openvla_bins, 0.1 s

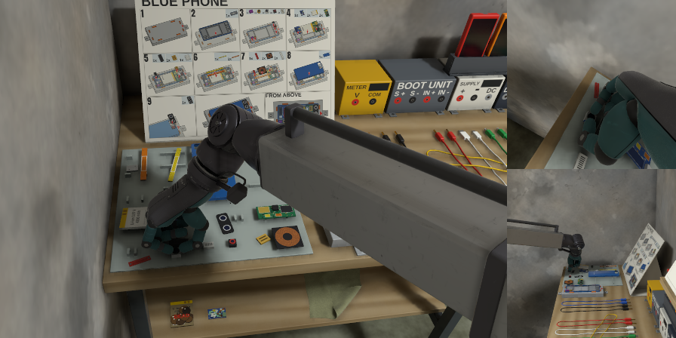R -125 138 726, 2 87 50, -98 11 -14, 0, tips 18 36 104, 19 59 104, 6 34 81, -8 30 74, -17 31 65. Base. Camera 588, 6 -76 -65

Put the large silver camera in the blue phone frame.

128 127 128 128 128 128 0 128 128 128 128 128 128 128 128 127 128 128 127 128 128 127 128 128 128
